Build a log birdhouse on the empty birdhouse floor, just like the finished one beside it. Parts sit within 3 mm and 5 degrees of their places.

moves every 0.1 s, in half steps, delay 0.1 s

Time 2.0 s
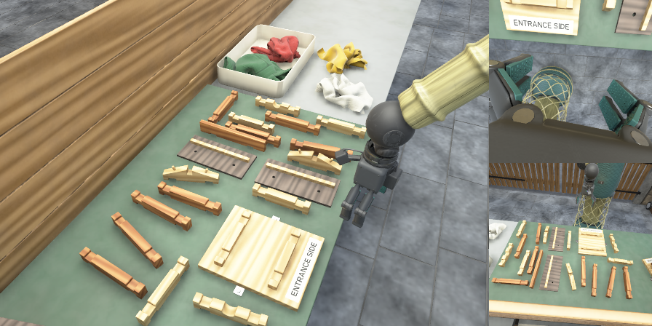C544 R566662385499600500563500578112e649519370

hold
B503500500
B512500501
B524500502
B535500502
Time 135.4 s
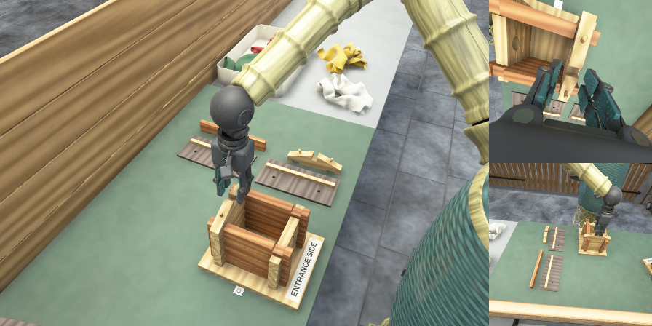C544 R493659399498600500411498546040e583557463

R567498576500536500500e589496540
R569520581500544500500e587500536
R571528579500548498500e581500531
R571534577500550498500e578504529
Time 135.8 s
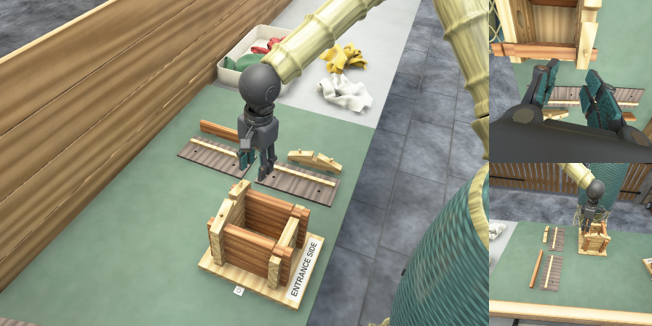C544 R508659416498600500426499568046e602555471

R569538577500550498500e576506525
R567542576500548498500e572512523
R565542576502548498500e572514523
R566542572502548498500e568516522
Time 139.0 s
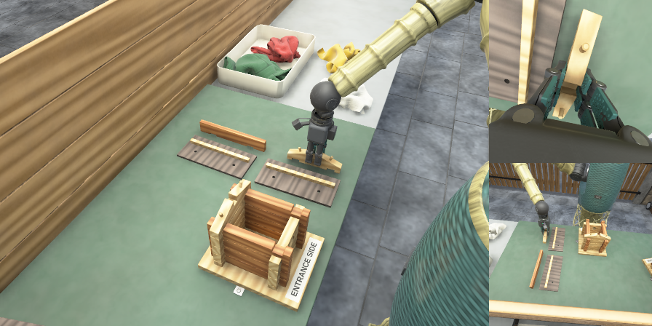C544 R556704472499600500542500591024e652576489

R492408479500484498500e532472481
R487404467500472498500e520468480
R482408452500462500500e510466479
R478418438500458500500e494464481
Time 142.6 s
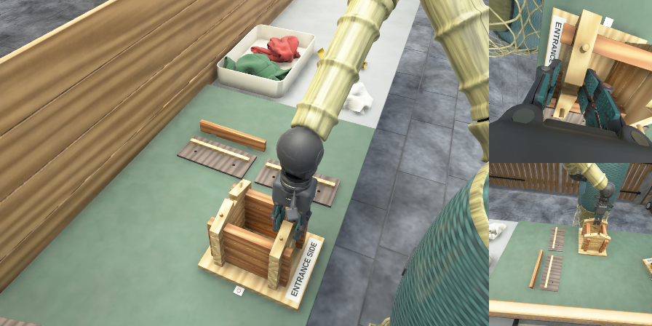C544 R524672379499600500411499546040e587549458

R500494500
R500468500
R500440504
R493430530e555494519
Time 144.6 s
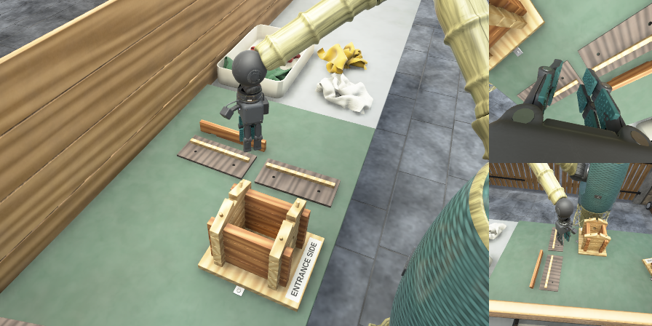C544 R502673456500600500480500598037e608562478

R471536594502538500500e479526510
R469536594502538502500e477530510
R471536594502538502500e475530510
R471536594502538500500e471532509
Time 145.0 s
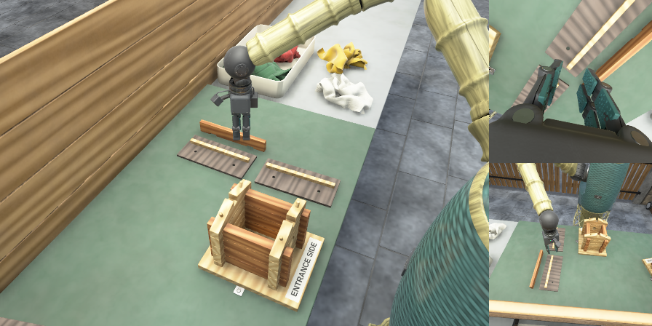C544 R496681477500600500508500600037e604568480

R471538594502538500500e467536509
R472538588502536500500e467538507
R475536580502532500500
R480532562502526502500
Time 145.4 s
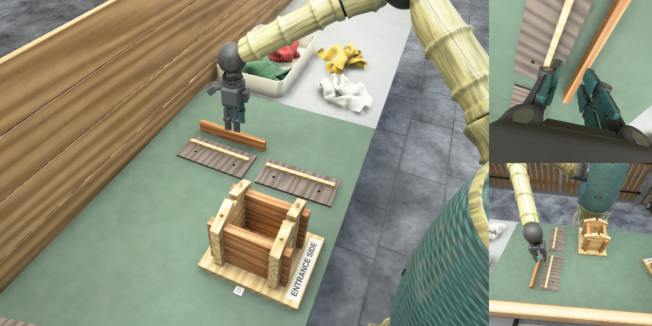C544 R490689497501600500535500594037e597576482

R486528543502520502500
R492516521502512500500
hold
hold
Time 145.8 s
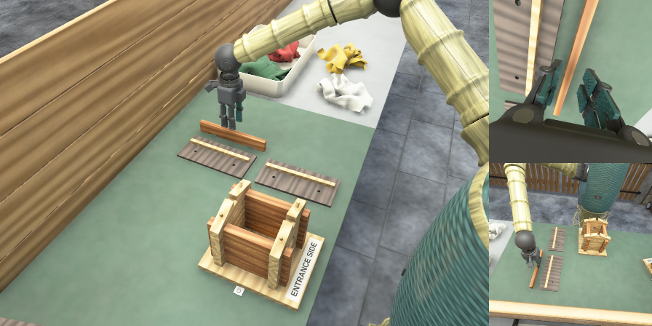C544 R488694505500600500547500589037e593582483

hold
R498520500
R496544500
R496556500
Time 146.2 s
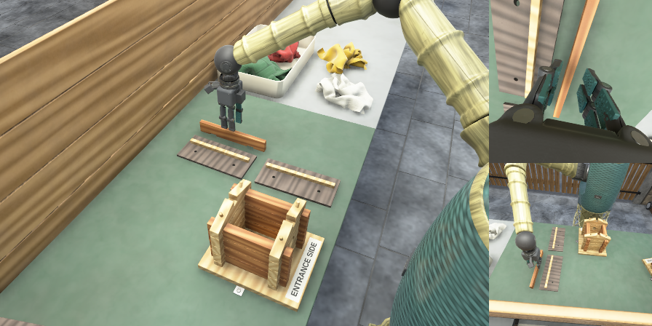C544 R488696505500600500546500589037e592582483

R498552500502500502500e489526507
R500538500e495522508
R500522500
R500510498
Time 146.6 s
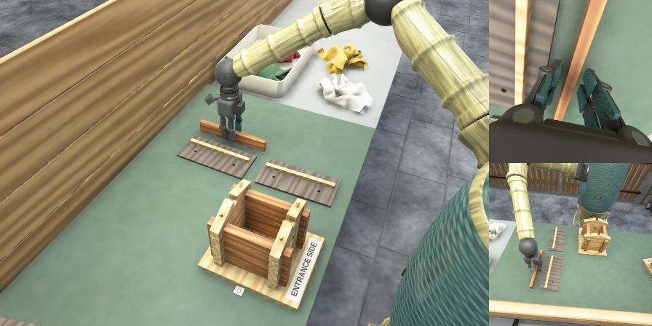C544 R487706505500600501546500589037e589587484

hold
hold
R500498500500500500463
hold
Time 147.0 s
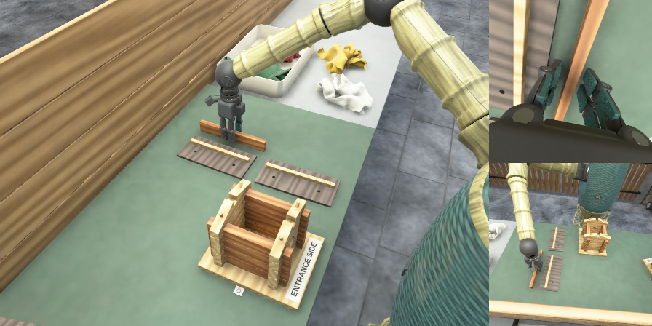C544 R487707505499600501546500589037e589588484

hold
hold
R500494498
R501474494
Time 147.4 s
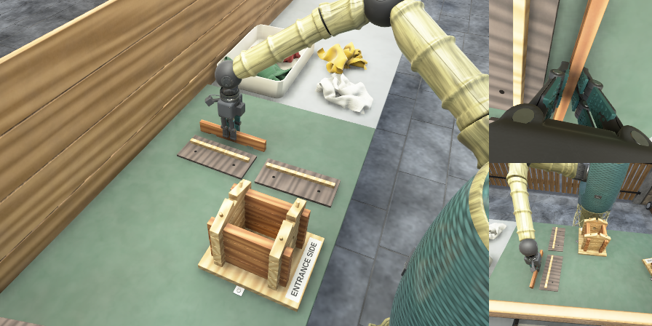C544 R487707505500600501546500589015e589588484

R501448484
R507432463e521454490
R512428439e525446486
R513430421e524442480
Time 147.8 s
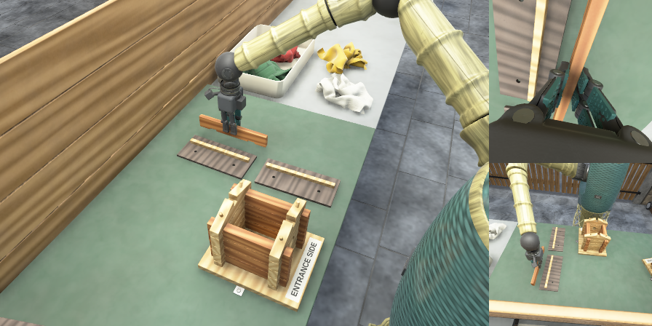C544 R488696500499600501546499589015e592582483

R514434411e520440476
R514440407e518444476
R515444405e516446473
R517448403e514448473
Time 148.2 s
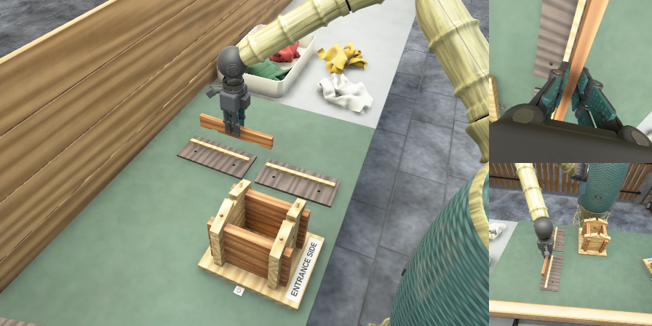C544 R491683481499600501546499589015e597569478

R517448401e513450471
R515450401
R515452401
R515452399498498500500
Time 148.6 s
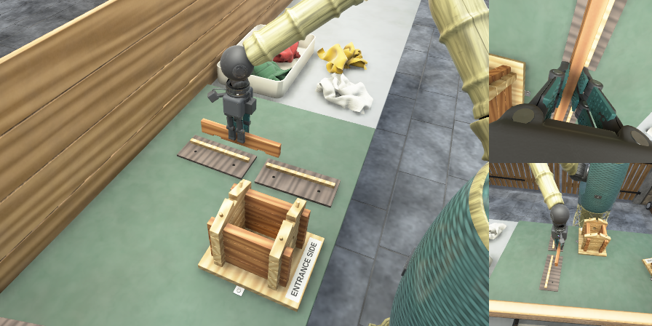C544 R495672460499600501546499589015e600557471

R517454399e507460468
R517456399e505462468
R517456401e501460464
R515456399e500460460
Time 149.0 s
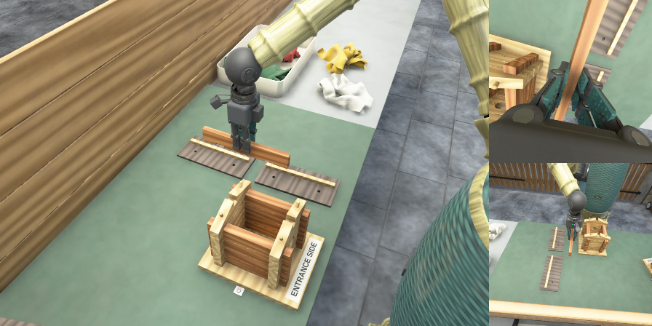C544 R499662439499600501546500589015e601547463

R515460397e498462460
R517462397e496464457
R517462397500498500500e494464455
R518466395
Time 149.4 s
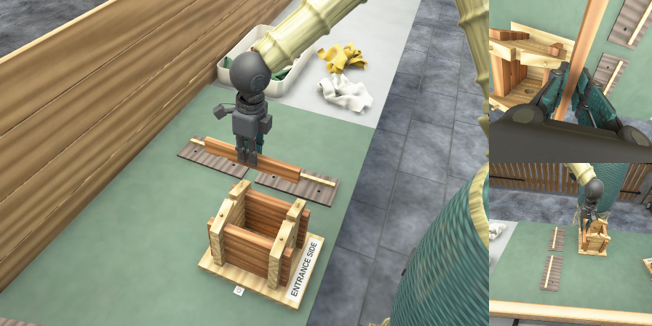C544 R502654417499600501545500589015e601538454

R516472395
R515484401
R514496407e478482460
R510514431e474494474
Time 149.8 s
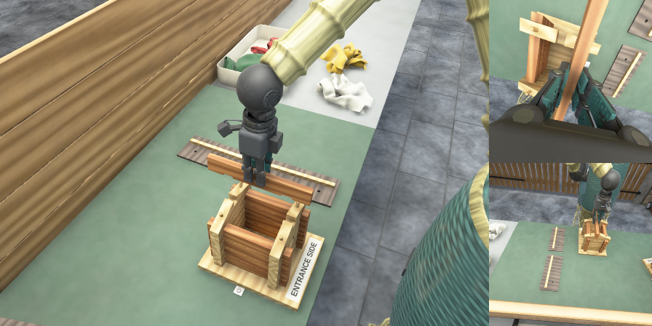C544 R506649395499600501545499589015e599530443

R508528461e473500484
R502522482498498500500e482504494
Re494502499
hold
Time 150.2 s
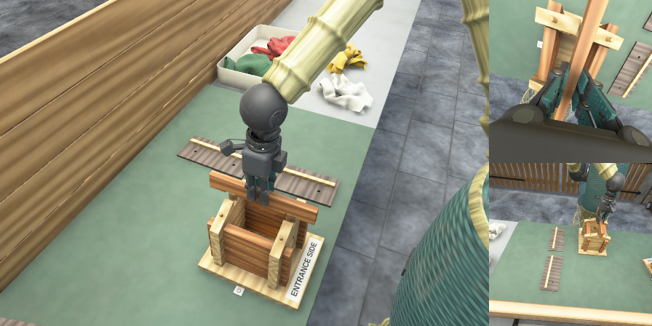C544 R507653387499600501544500590015e594529438

hold
R498510502
R496520504500500498500
R496522502
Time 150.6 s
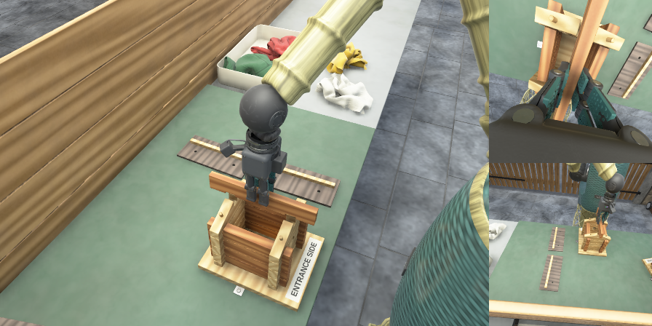C544 R507655388499600501544500590015e593529438

R498516500
R500512500
R502510500
R500508500
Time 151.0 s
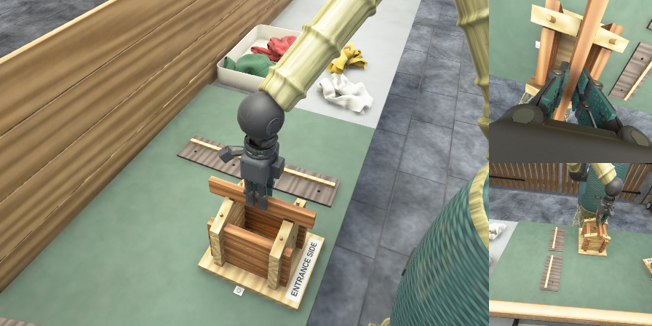C544 R506658388500600501544500590015e590530438

R500508500
R500508500
R500508500
R500506500
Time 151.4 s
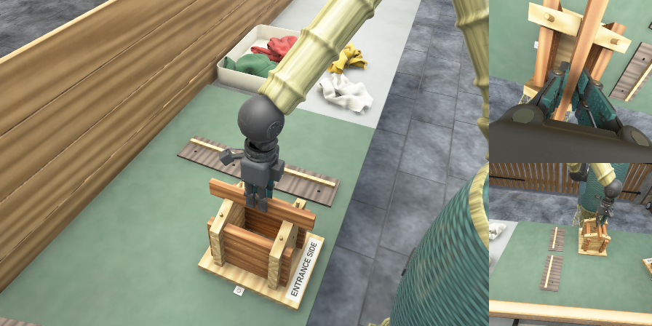C544 R506660388500600501544499590015e589531437

R500502498
hold
hold
R500504500
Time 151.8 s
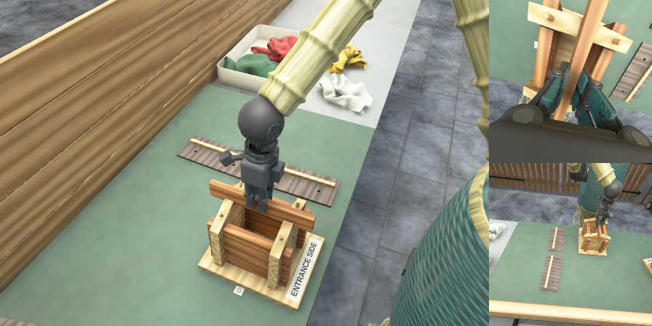C544 R506661388500600501544500590015e589531437

R500510500
R500512500e492508503
R500512500
R500510500
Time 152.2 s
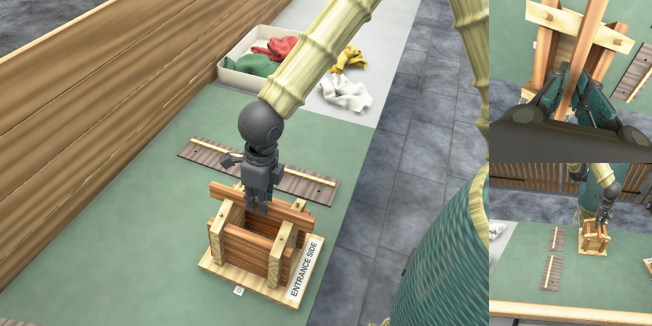C544 R506663388500600501544499590015e588532437

R500508498500500500516
hold
hold
hold
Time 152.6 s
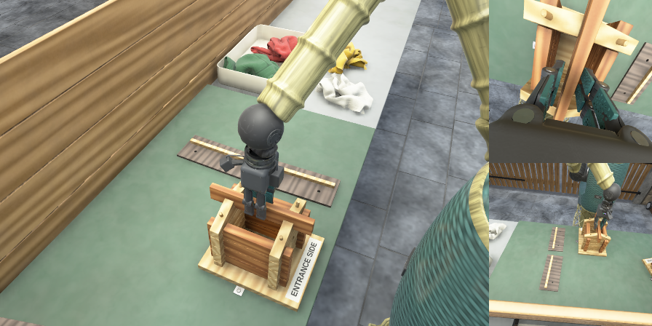C544 R506664388500600501544499590032e587532437

R500494500
R500466502
R497440508e539488512
R489438537e544498528
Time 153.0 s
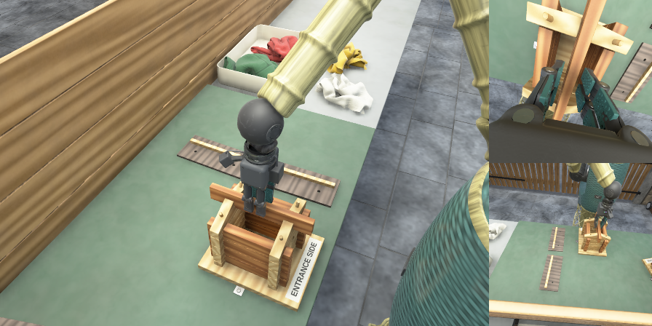C544 R506660388500600501544499590032e589531437

R479454572500500500504e536512541
R471480596e526524551
R469500602e514530549
R469512602e506534545
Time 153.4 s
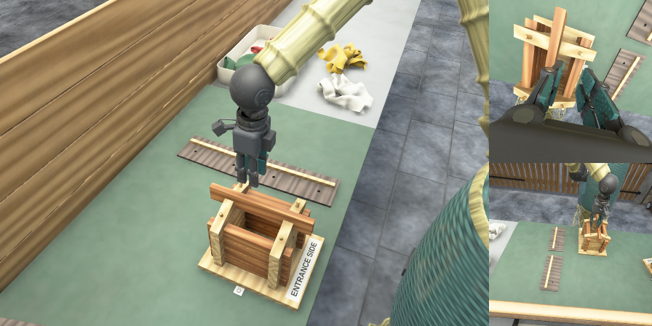C544 R502652404500600500544500590032e596533446

R469518600e500534542
R469522600500502500500e498536540
R469526602e496538540
R469528602e493540537
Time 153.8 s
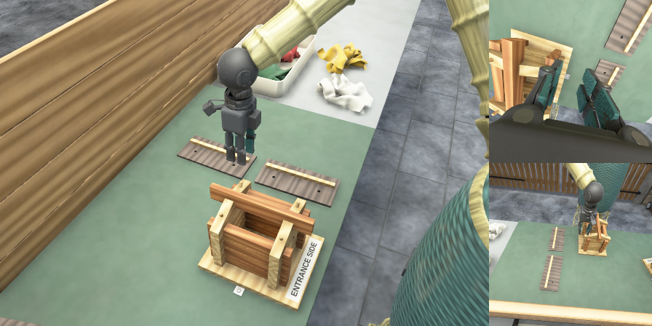C544 R495655426500600500545500589036e597541456

R469528600e491538533
R469530598e489540533
R469532598e487542531
R469536598e483544531
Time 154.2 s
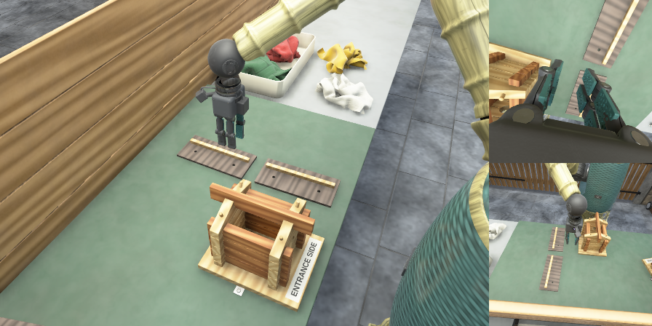C544 R489662448500600500545500589036e596550464

R469540596e481546528
R472546592502502500500e480548526
R472552588e476552526
R472558584
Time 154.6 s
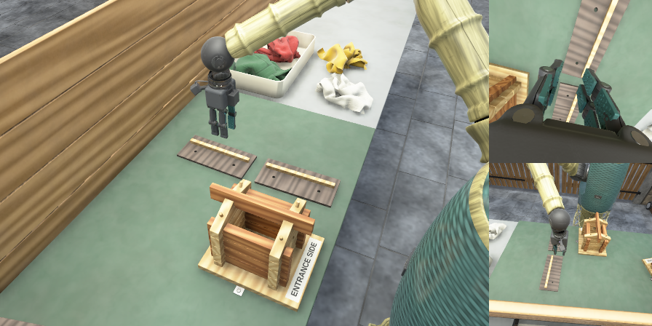C544 R482671469501600500546500589036e592561470

R475566578
R478576564
R484578547e474556518
R490570527
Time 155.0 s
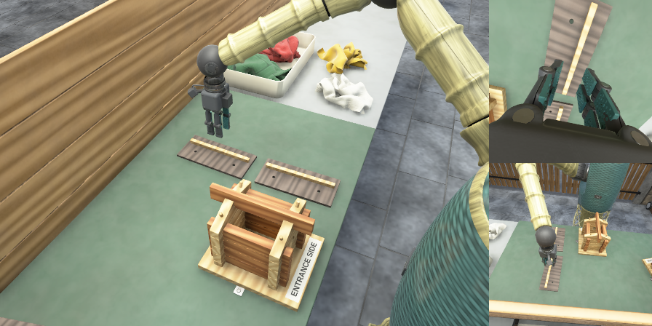C544 R478686485501600500546500589036e585573475

R495554512
R498528502
R498508496
hold
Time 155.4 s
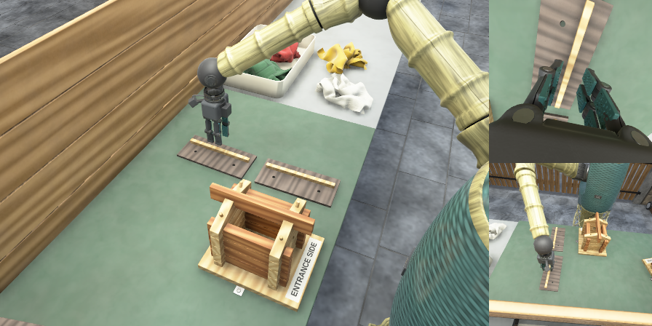C544 R477695488500600500546500589036e581580477

hold
R500522498500502502500
R500544496
R500554498
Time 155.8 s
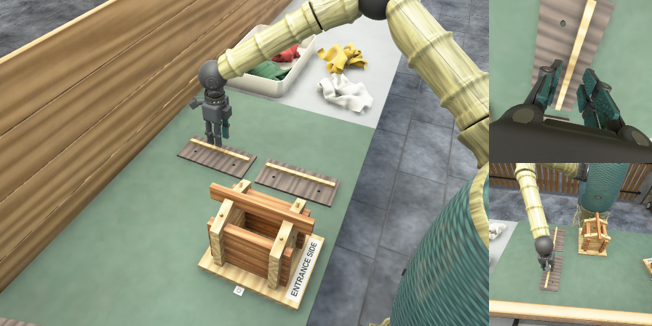C544 R477699487500600500546500589036e581581477

R500550500e489528507
R500538500
R500524500502500502500
hold
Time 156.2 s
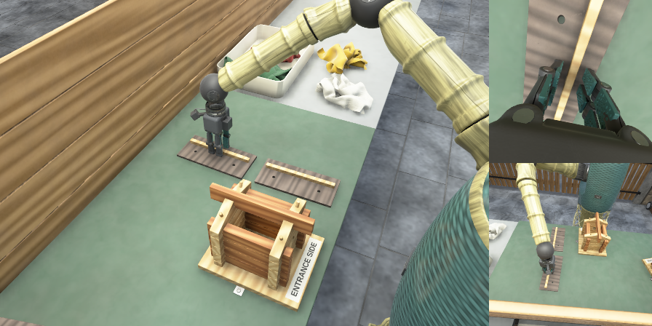C544 R476708487499600500547500589036e578586478

hold
hold
R500500500500500500464
hold
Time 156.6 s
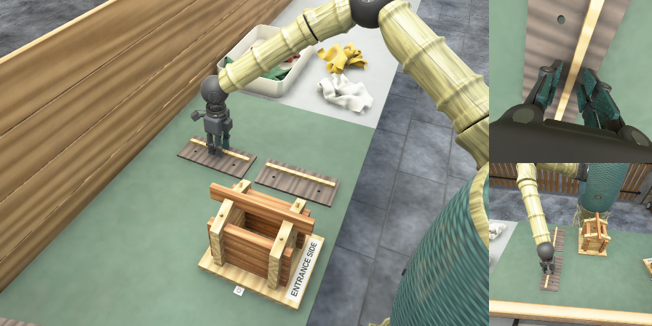C544 R476709487499600501546500589036e578586478

hold
hold
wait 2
R500484498
R502458498
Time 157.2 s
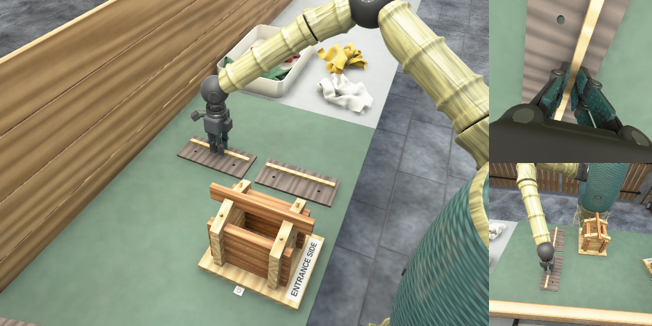C544 R476709487499600501546500589014e578586478

R505430490498500500500e528466499
R512408477496500502500e542458502
R522404462492500503500
R531404449490500505500
